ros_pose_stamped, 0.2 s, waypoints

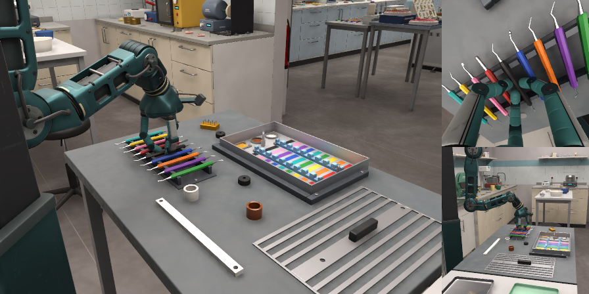R 349 -108 29, 0 0 -100, -98 21 0, 13, tips 0 -14 152, 14 8 153, -12 7 151. Base. Camera -418 -412 402, 89 19 -42, 20 -98 -2
pose: {position: {x: 0.3487, y: -0.1077, z: 0.0288}, orientation: {x: -0.630, y: 0.776, z: 0.000, w: 0.002}}
gripper: {position: 0.0128}
thumb: {thumb_x: 0.0000, thumb_y: -0.0137, thumb_z: 0.1523}
index: {index_x: 0.0141, index_y: 0.0081, index_z: 0.1531}
middle: {middle_x: -0.0122, middle_y: 0.0071, middle_z: 0.1514}
base: {forward: 0.0000, left: 0.0000, turn_left: 0.000}

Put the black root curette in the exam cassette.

pose: {position: {x: 0.3487, y: -0.1078, z: 0.0382}, orientation: {x: -0.630, y: 0.776, z: 0.001, w: 0.002}}
gripper: {position: 0.0000}
thumb: {thumb_x: 0.0000, thumb_y: -0.0120, thumb_z: 0.1518}
index: {index_x: 0.0097, index_y: 0.0055, index_z: 0.1510}
middle: {middle_x: -0.0107, middle_y: 0.0061, middle_z: 0.1509}
base: {forward: 0.0001, left: 0.0000, turn_left: 0.000}
